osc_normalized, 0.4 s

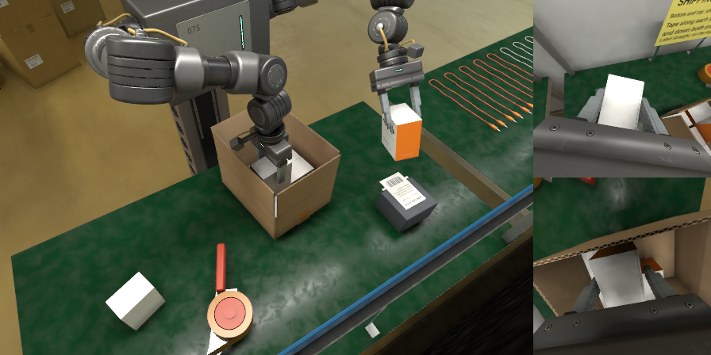R 455 -54 195, 1 1 -100, -100 -3 -1, 74. L 596 238 325, 69 -24 -69, -46 -87 -16, 59. Base. Camera 905 -374 875, -50 34 -79, 58 82 -2

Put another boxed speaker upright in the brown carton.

[0.004, -0.001, 0.056, -0.015, 0.004, 0.000, -0.02, -0.002, 0.000, 0.003, -0.010, -0.006, -0.006, -0.03, 0.000, 0.000, 0.000]
